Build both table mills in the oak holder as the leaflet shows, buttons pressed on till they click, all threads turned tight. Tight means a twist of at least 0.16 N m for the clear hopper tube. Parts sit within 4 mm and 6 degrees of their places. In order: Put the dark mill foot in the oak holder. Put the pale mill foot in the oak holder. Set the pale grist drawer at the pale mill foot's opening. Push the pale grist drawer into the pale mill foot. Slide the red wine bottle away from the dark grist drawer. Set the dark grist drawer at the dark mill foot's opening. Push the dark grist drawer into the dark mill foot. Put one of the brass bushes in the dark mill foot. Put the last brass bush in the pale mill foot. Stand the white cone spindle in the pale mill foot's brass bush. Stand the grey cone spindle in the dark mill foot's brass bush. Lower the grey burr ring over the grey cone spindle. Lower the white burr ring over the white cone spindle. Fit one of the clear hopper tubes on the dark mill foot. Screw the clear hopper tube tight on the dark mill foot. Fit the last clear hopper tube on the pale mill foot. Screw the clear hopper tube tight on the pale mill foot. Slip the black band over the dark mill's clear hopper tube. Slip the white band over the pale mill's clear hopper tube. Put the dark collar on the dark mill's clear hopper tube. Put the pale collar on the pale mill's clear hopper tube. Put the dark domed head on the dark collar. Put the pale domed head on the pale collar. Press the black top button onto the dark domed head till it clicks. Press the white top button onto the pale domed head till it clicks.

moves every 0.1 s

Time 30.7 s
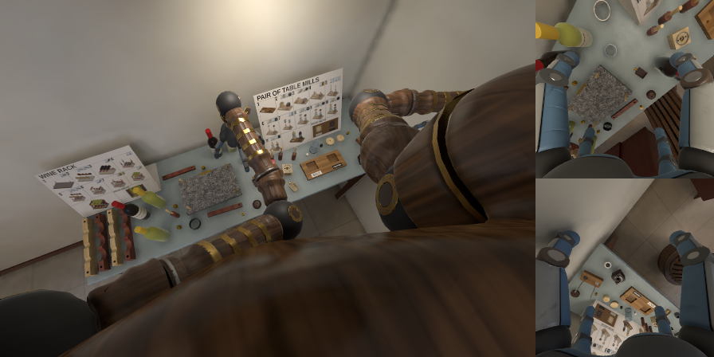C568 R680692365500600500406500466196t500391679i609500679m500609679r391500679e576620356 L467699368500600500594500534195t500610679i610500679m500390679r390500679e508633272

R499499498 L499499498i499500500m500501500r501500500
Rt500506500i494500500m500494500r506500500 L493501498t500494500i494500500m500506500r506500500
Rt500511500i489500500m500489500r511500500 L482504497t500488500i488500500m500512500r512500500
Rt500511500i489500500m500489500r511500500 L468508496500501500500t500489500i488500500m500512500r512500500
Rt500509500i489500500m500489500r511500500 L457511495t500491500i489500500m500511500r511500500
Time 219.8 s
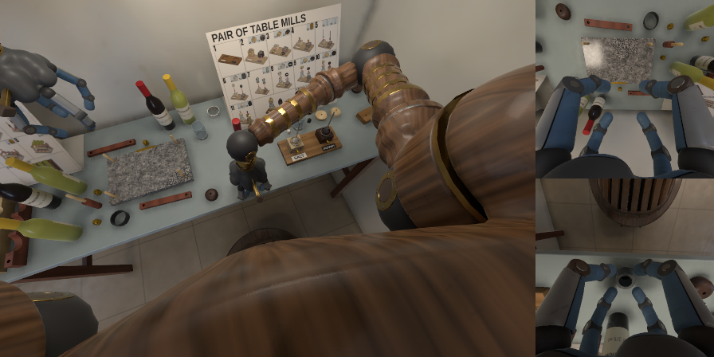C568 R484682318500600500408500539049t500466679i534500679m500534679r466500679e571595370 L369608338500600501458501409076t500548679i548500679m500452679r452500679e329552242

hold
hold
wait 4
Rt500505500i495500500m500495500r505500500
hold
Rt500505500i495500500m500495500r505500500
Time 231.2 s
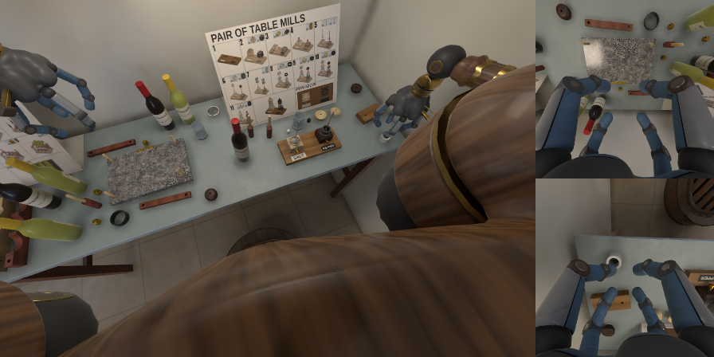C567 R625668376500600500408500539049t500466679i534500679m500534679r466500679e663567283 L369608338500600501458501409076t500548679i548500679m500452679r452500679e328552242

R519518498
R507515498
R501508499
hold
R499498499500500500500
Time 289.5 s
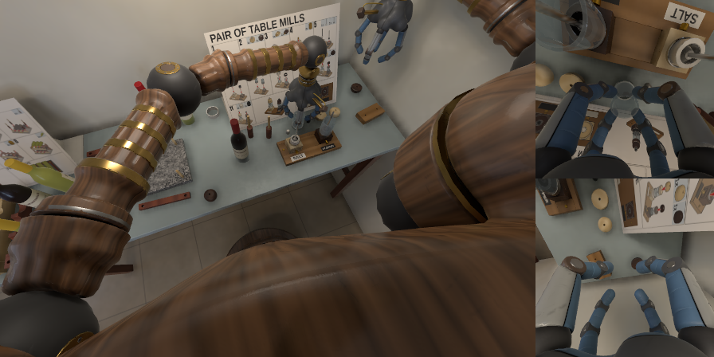C568 R599631432499600499557501582063t500459679i541500679m500541678r459500679e638567335 L533670392500600501480501402045t500532679i532500679m500467679r468500679e448582333

L498467493500491500500e496484503
L497460487500486500500e490483503
L496454482500483500500e486480503
L495453478500483500500e486479503
L494453476499483500500e486477502
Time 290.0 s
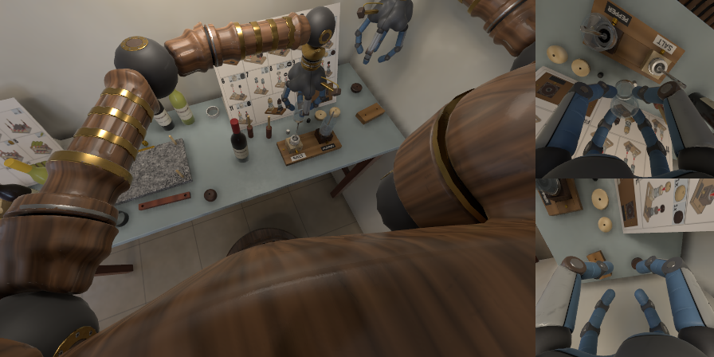C568 R599631432499600499557501582063t500459679i541500679m500541678r459500679e638567335 L532648384500600502508502400045t500532679i532500679m500467679r468500679e439571335

L494454475499482500500
L494455474499482500500
L494458471499482500500
Re497501504 L494464468499482500500e490482500
L493470467499483500500
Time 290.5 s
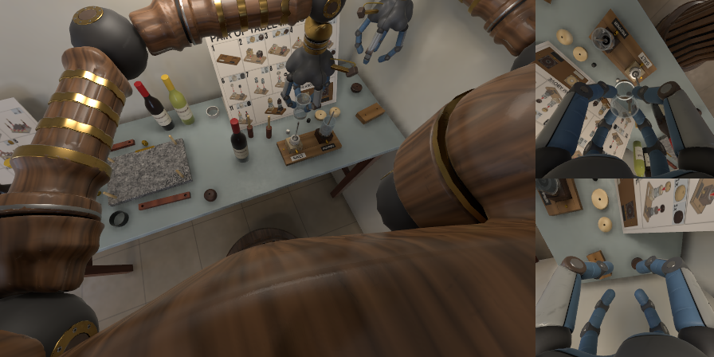C568 R599630432499600499557501582063t500459679i541500679m500541678r459500679e638567335 L528626369500600502541502409045t500532679i532500679m500467679r468500679e429559335

L494478473498486501500
L496487481498489501500
L498501489499494500500
L499514495499497500500
L499526497
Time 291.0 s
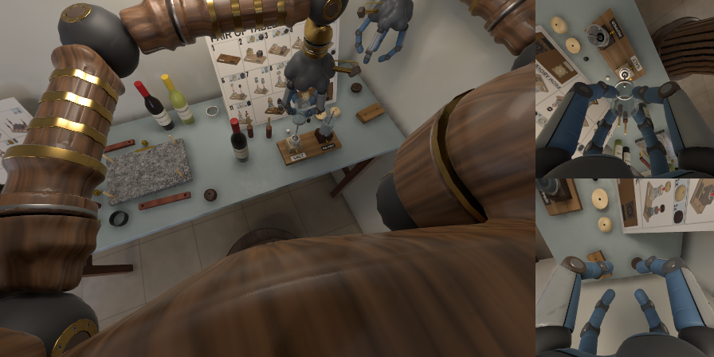C568 R599630433499600499557501582063t500459679i541500679m500541678r459500679e638567335 L527626363500600500554501416045t500532679i532500679m500467679r468500679e426558335

L499532498e502518500
L499535498e503518500
L499534498e504517500
L500530498e504516500
L500521499
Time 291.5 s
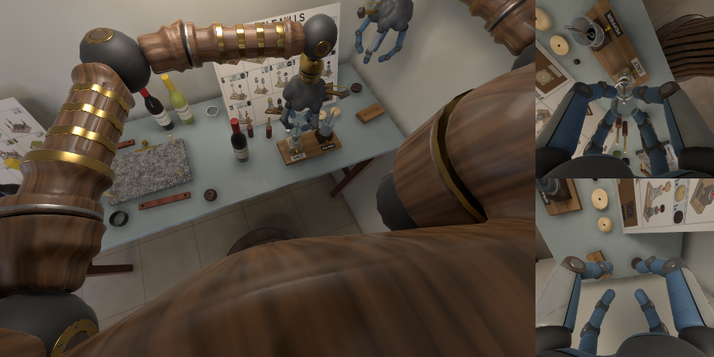C568 R599630432499600499557501582063t500459679i541500679m500541678r459500679e638566335 L527644362499600500554500416045t500532679i532500679m500467679r468500679e427567335

L499512498
hold
hold
hold
hold
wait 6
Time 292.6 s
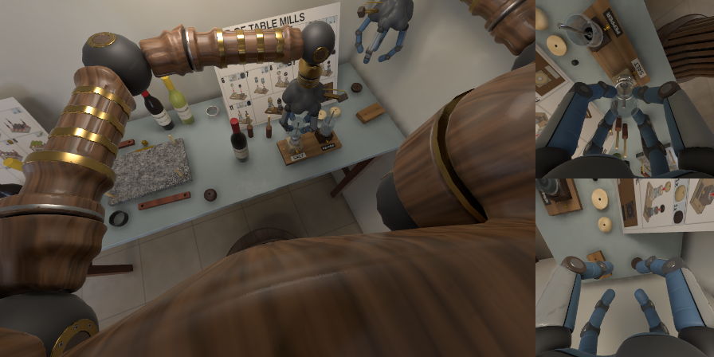C568 R599630432499600499557501582063t500459679i541500679m500541678r459500679e638566335 L527646362500600500553500415045t500532679i532500679m500467679r468500679e426569335

L500508499
L501516499
L500521499
L500521499
L499516498
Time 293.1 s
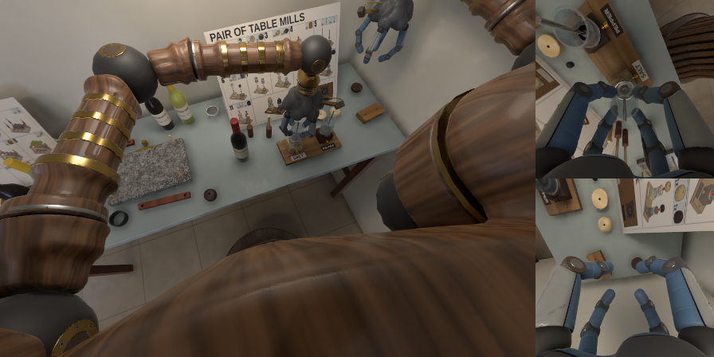C568 R599630432499600499557501582063t500459679i541500679m500541678r459500679e638566335 L527654363499600500553500415045t500532679i532500679m500467679r468500679e427574334

L499509498
hold
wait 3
Li488501495m501514494
hold
hold
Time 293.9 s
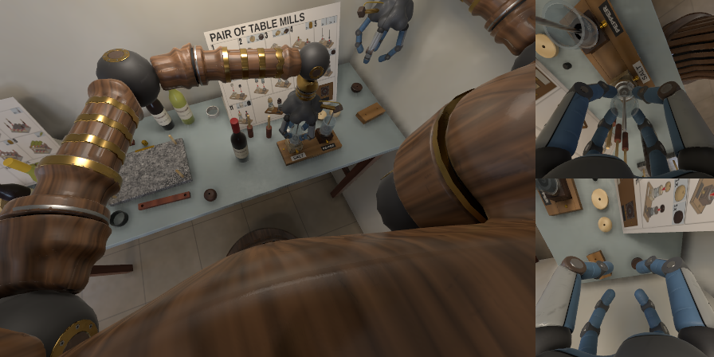C568 R599630432499600499557501582063t500459679i541500679m500541678r459500679e638566335 L527657362500600500553500415045t500532679i532500679m500467679r468500679e427576334

L500499499501520500500e504494501
L499499499501540500500
L499499498500547500500e504495501
L499499498500547500500
L500499499500547500500e502497500
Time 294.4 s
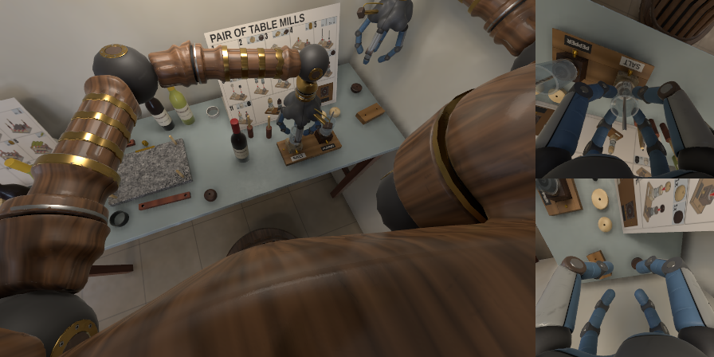C568 R599631432499600499557501582063t500459679i541500679m500541678r459500679e638567335 L527658362500600501481501402045t500532679i532500679m500467679r468500679e427574334

L500499499500547500500
L500499499500547500500e504496501
L499499498500547500500
L500499498500547500500e504496501
L500499499500547500500
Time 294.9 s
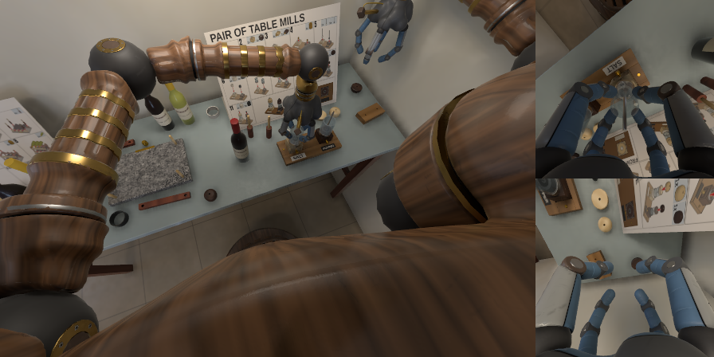C568 R599631432499600499557501582063t500459679i541500679m500541678r459500679e638567335 L527658362500600500411500454045t500532679i532500679m500467679r468500679e427571334

L499499499500547500500e502499500
L499499498500547500500
L500499498500547500500e502497500
L500499498500547499500
L500499499500547499500e502499500
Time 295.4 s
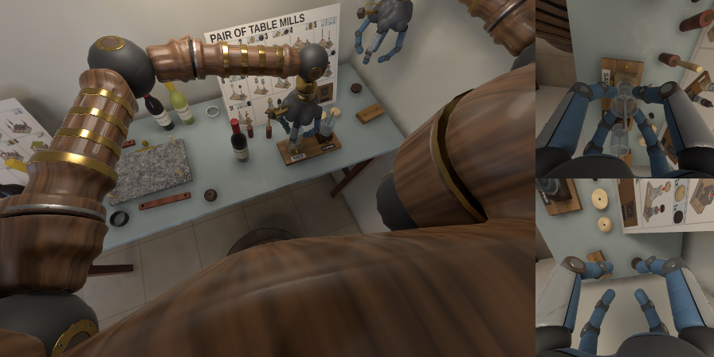C568 R599631432499600499557501582063t500459679i541500679m500541678r459500679e638567335 L527658362501600499409501541045t500532679i532500679m500468679r468500679e427570335

L499499499500547500500
L500499498501547500500e505496501
L500499498500547500500
L499499498500547500500e502501500
L499499498500547499500e502500500
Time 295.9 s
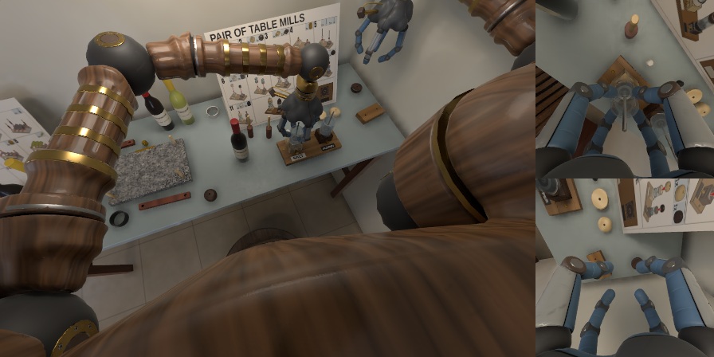C568 R599631432499600499557501582063t500459679i541500679m500541678r459500679e638567335 L527658362500600499467501594045t500532679i532500679m500468679r468500679e428569335

L499499498500547500500
L500499499500547500500e503499500
L500499499500547500500
L499499498500547500500e502500500
L499499498500546499500
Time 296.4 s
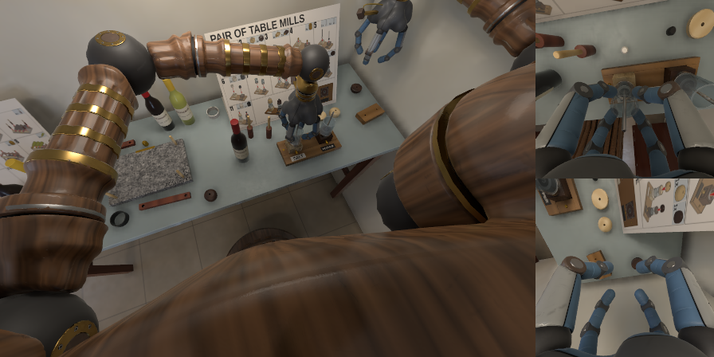C568 R599631432499600499557501582063t500459679i541500679m500541678r459500679e638567335 L527659362499600500561501579045t500532679i532500679m500467679r468500679e429568335

L499499499500539499500e504498501
L500499499500530500500
L500499499500518500500
hold
hold
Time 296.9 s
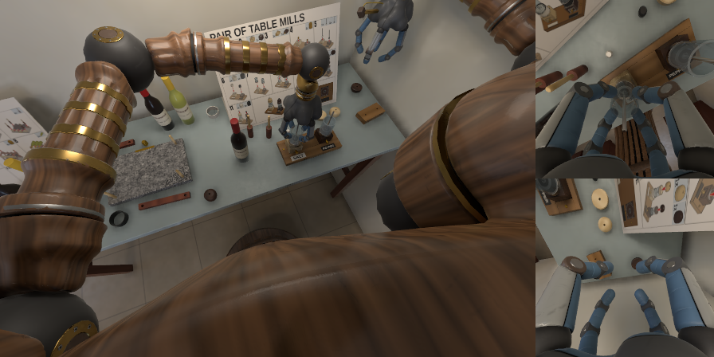C568 R599630432499600499557501582063t500459679i541500679m500541678r459500679e638567335 L527658363500600499586501550045t500532679i532500679m500467679r468500679e429567335

L499499498500498500500t500492497i489500496m501512495r511500495
L499499498500493500500t500496499i495500498m500506498r505500498
L499499499500477500500t500501500i500499500m499500500r499500500
L499499499500461500500i501500500m500499500e503503500
L499499499500454500500t500502500i502500500m500498500r498500500
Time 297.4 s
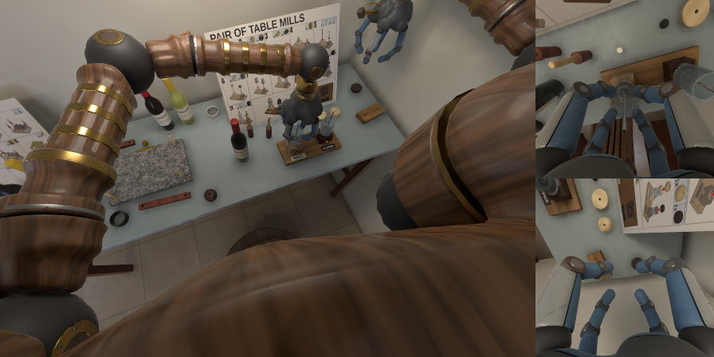C568 R599631432499600499557501582063t500459679i541500679m500541678r459500679e638567335 L527658363500600499558501582048t500534679i534500679m500466680r466500679e428568335

L500499499500453500500t500502500i502500500m500498500r498500500e503503500
L500499498500453500500t500504500i504500500m499496500r496500500
L499499498500453500500t500505499i505499499m500496499r496500499e502502500
L499500498500453500500i503500499m500497499
L499499499500453500500t500501500i501500500r498500500e502503500
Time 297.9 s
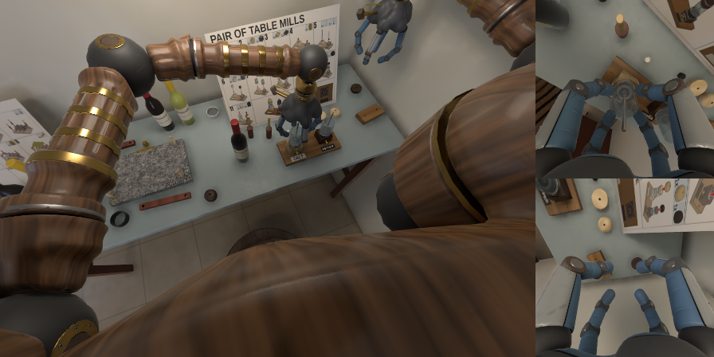C568 R599631432499600499557501582063t500459679i541500679m500541678r459500679e638567335 L527659362501600499472501596058t500539679i539500678m500461679r462500678e428570335

L499499498500453500500
L499499499500454501500e503503500
L500500498500454500500
L500499499500453500500e502501500
L499499499500453500500
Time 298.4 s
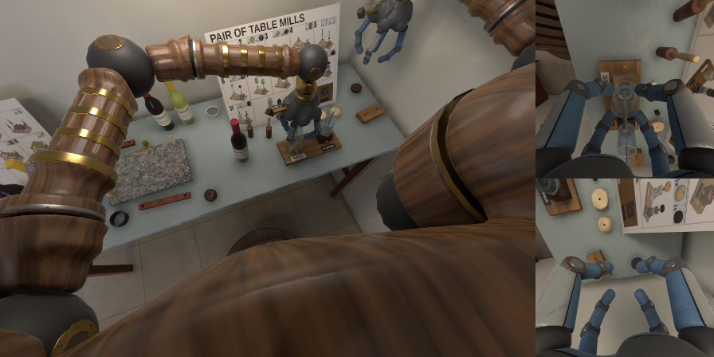C568 R599631432499600499557501582063t500459679i541500679m500541678r459500679e638567335 L527658363501600500407501537058t500538679i539500679m500461679r461500679e427570335

L499498499500453500500
L499500498500453500500e503504500
L500499499500453500500
L500499498500453500500e503503500
L500499498500453500500
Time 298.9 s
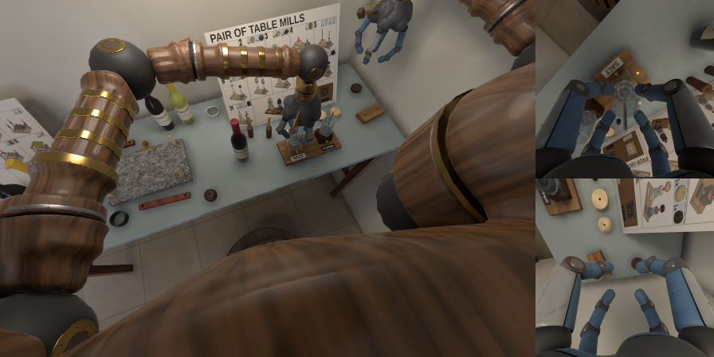C568 R599631432499600499557501582063t500459679i541500679m500541678r459500679e638567335 L527658362500600500413500450058t500538679i539500679m500461679r461500679e427571334

L499499499500454500500e503504500
L499499499500454500500
L499499498500453500500e503504500
L499499498500453500500e503511499
L500499499500453500500e502534495
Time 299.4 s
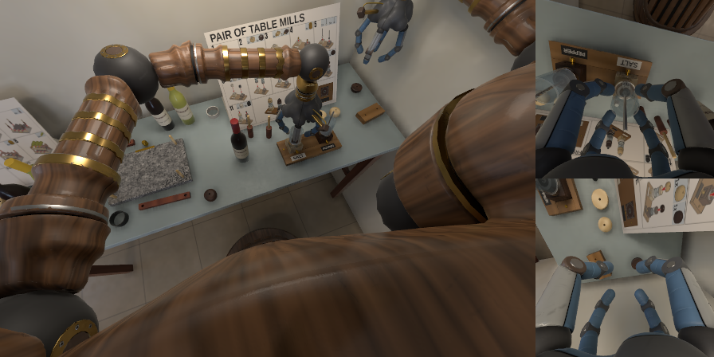C568 R599631432499600499557501582063t500459679i541500679m500541678r459500679e638567335 L527658362500600500476500403058t500538679i538500679m500461679r461500679e427574334

L499500499500453500500e502541493
L499501498501453500500
L500499498501453500500
L500499498501454500500e504510498
L499499499500454500500
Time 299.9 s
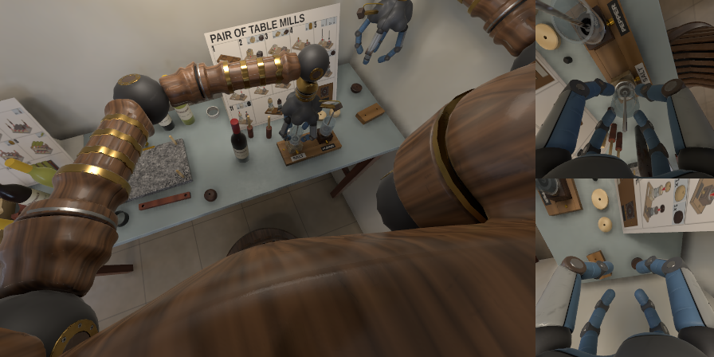C568 R599631432499600499557501582063t500459679i541500679m500541678r459500679e638567335 L527658363500600500568501427058t500538679i538500679m500461679r461500679e427588332

L499500498500453500500e505510498
L499500498500455500500
L500499498500464500500e505506499
L500499499500475500500
L499498499501487500500
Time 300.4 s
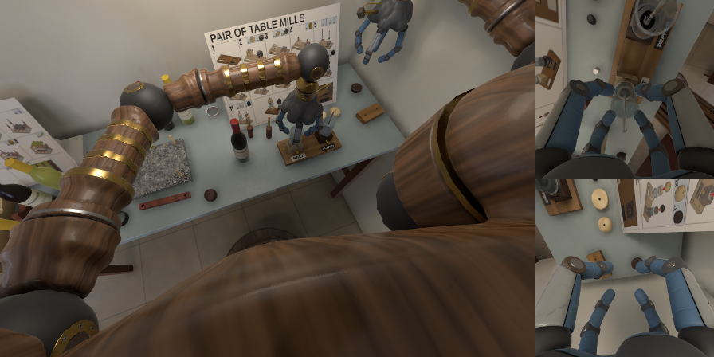C568 R599631432499600499557501582063t500459679i541500679m500541678r459500679e638567335 L527658363500600500599500485058t500538679i538500679m500461679r461500679e428592331

hold
hold
Lt500499500r501500500
L500499499500502500500t500494500i495500500m500505500r505500500
L500499499500504500500
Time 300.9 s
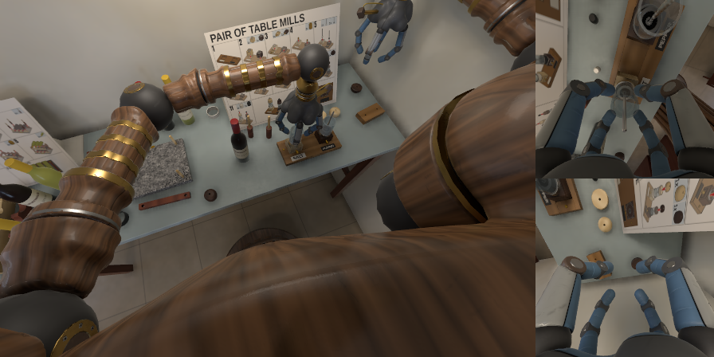C568 R599631432499600499557501582063t500459679i541500679m500541678r459500679e638567335 L527658363500600500599500485053t500535679i537500679m500463679r463500679e428593330

L499499498500505500500t500494500i495500500m500505500r505500500
L499499498500505500500t500494500i495500500m500505500r506500500
L499499499500504500500t500499500i495500500m500502500
L499500499500507500500t500498499i498500499r502500499
L499500499500523500500t500495497i495500497m500507497r506500497e502493502
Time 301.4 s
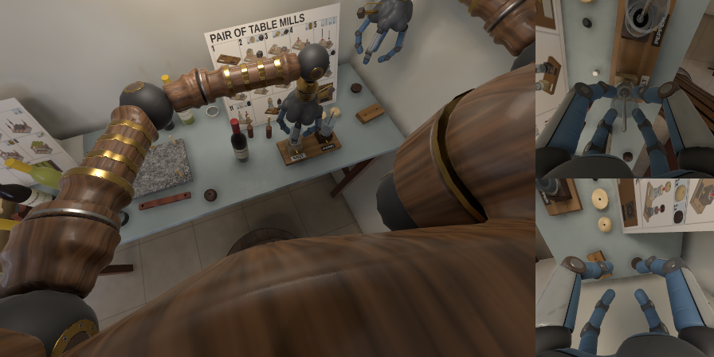C568 R599631433499600499557501582063t500459679i541500679m500541678r459500679e638567335 L527658363500600500596500471047t500532680i533500679m500466679r466500680e428592331

L499500499500539500500t500491496i491500495m500511495r511500495
L499500499501546500500t500490496i488500495m501513494r513500494e501490503
L500499498500547500500
L499499499500547500500m501512495e503490503
L499499499500547500500
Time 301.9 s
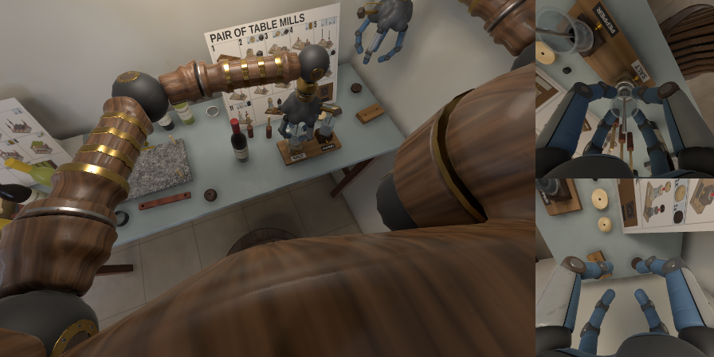C568 R599631433499600499557501582063t500459679i541500679m500541678r459500679e638567335 L527658363499600500539501408045t500531679i532500678m500467679r467500679e427587332

L499499499500547500500e501491502
L500499499500547500500
L500499499500547499500e501490502
L500499499500547499500e501484503
L499499499500547500500
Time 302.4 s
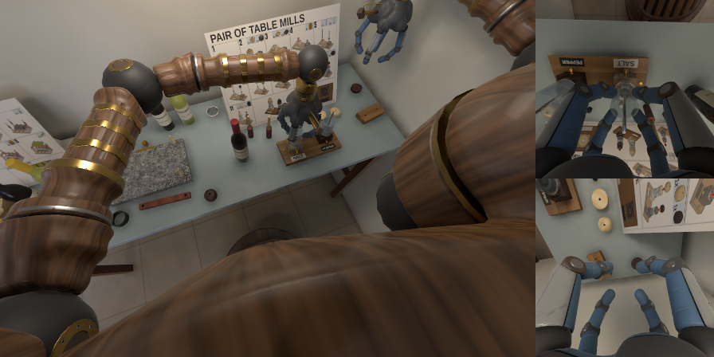C568 R599631433499600499557501582063t500459679i541500679m500541678r459500679e638567335 L527659363500600500451500413045t500531679i532500678m500467679r467500679e427581333

L499499499500547500500e503491502
L500499499501547500500
L500499498501547500500e502494501
L500499499500547500500
L500499499500547500500i489501495r512499495e504495501
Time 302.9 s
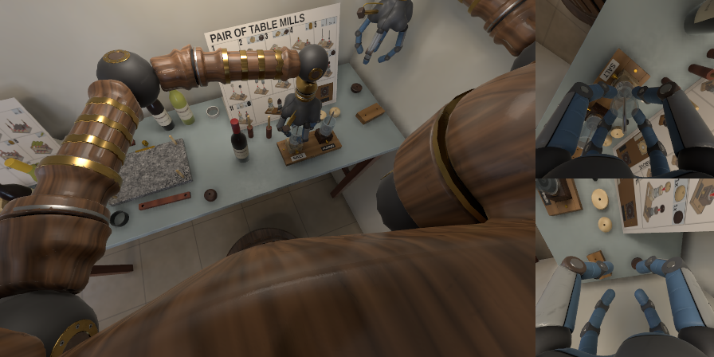C568 R599631432499600499557501582063t500459679i541500679m500541678r459500679e638567335 L527658363500600500403500475045t500531679i532500678m500467679r467500679e427576334

L500499498500547500500
L499499498500547500500e504496501
L499499498500547499500
L500499498500547499500e504497501
L500499498500547500500
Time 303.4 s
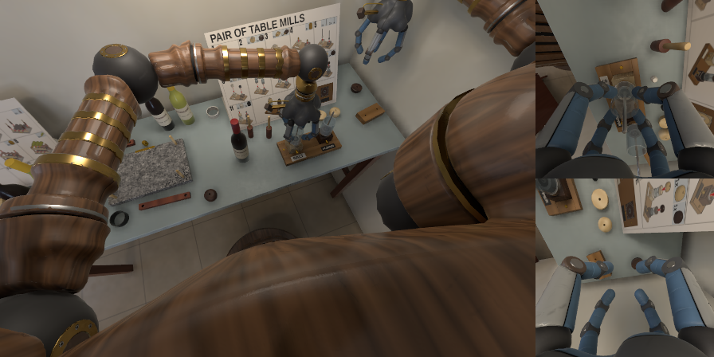C568 R599631432499600499557501582063t500459679i541500679m500541678r459500679e638567335 L527659362500600499421501561045t500531679i532500678m500467679r467500679e427574334

L500499499500547500500e505495501
L499499499500547499500
L499499498500547499500
L499499498500547500500e505497501
L500499498500547500500
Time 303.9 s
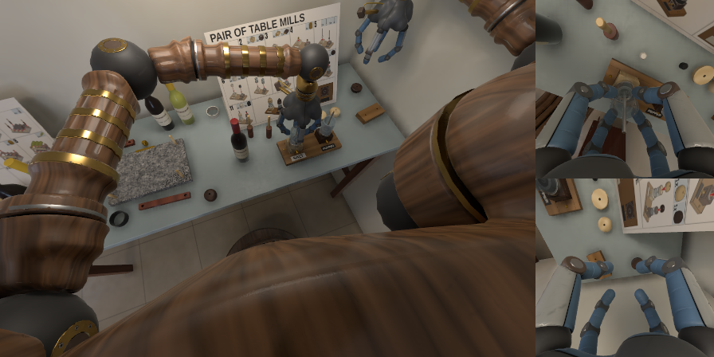C568 R599630432499600499557501582063t500459679i541500679m500541678r459500679e638566335 L527658362500600499508501600045t500531679i532500678m500467679r467499679e428571334

L500498498500547500500e503498500
L499499499500547499500
L499499499500547499500e504497501
L499499498500543500500
L500499498500532500500
